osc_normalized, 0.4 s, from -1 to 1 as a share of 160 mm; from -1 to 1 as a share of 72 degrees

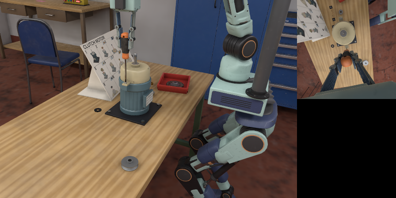R 423 291 341, 0 -2 -100, -100 -5 0, 30. Base. Camera -41 1136 606, 35 -82 -46, -91 -41 4

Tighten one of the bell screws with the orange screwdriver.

[-0.004, -0.003, 0.002, 0.002, 0.001, -0.106, 0.67, 0.000, 0.000, 0.000]
